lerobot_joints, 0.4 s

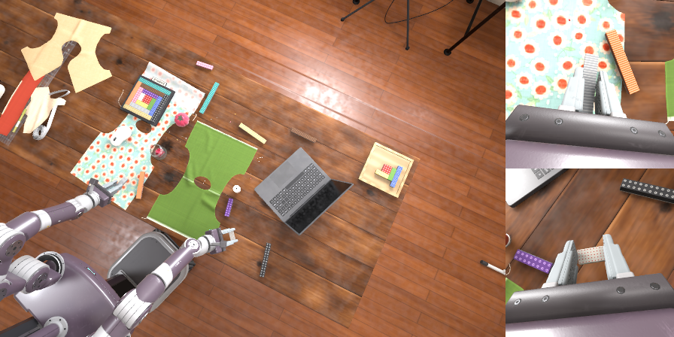R joints -4 32 48 61 -86 24 -68, 633 -238 928, 58 -36 -73, -51 -86 2, 38. L joints 19 -5 69 100 162 22 8, 431 287 918, 60 8 -80, 13 -99 0, 20. Torso joints 729. Base. Camera 770 -238 2226, 10 11 -99, 69 -72 -1
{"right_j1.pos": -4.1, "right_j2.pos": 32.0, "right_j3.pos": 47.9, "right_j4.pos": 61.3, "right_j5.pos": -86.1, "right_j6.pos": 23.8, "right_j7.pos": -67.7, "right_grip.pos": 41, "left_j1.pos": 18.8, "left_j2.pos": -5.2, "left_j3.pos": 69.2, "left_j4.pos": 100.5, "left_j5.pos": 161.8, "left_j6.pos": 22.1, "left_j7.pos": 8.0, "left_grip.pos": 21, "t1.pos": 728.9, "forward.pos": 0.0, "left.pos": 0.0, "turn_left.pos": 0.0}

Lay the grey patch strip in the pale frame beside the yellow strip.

{"right_j1.pos": -0.8, "right_j2.pos": 25.3, "right_j3.pos": 52.1, "right_j4.pos": 64.6, "right_j5.pos": -98.4, "right_j6.pos": 9.6, "right_j7.pos": -70.7, "right_grip.pos": 30, "left_j1.pos": 10.0, "left_j2.pos": -16.8, "left_j3.pos": 80.7, "left_j4.pos": 83.7, "left_j5.pos": 160.3, "left_j6.pos": -4.9, "left_j7.pos": 22.3, "left_grip.pos": 0, "t1.pos": 728.3, "forward.pos": 0.0, "left.pos": 0.1, "turn_left.pos": 0.0}
